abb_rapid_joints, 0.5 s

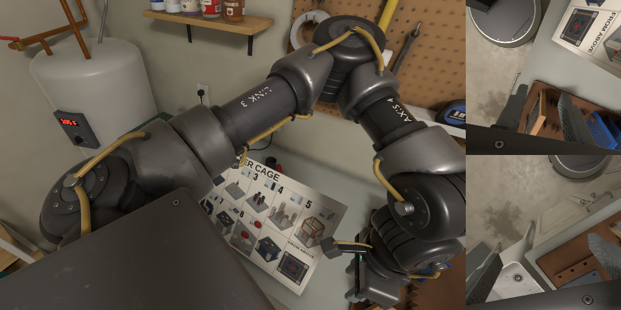R joints 147 62 -126 139 -82 28 161, 343 -392 1238, 0 0 -100, 0 100 0, 110. L joints 105 4 -104 122 -71 6 150, 375 38 1102, -1 0 -100, 85 52 0, 40. Torso joints 886. Base. Head 54 43. Camera 99 66 1587, 43 59 -68, 81 -59 0
T_ROB_R: MoveAbsJ [147.1,62.2,-126.2,139.4,-82.4,27.8,160.9], vmax, fine, tool0;
T_ROB_R: g_MoveTo 110.0;
T_ROB_L: MoveAbsJ [104.8,3.6,-104.4,122.5,-70.8,5.9,149.6], vmax, fine, tool0;
T_ROB_L: g_MoveTo 40.2;
Set_torso [886.0];
Set_base [0.0,0.0,0.0];
Set_head [54.1,43.2];

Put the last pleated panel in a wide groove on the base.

T_ROB_R: MoveAbsJ [147.0,61.9,-126.1,139.4,-82.3,27.9,161.1], vmax, fine, tool0;
T_ROB_L: MoveAbsJ [104.8,3.8,-104.4,122.6,-70.8,5.8,149.5], vmax, fine, tool0;
Set_base [0.0,0.0,-11.7];
Set_head [54.0,43.2];
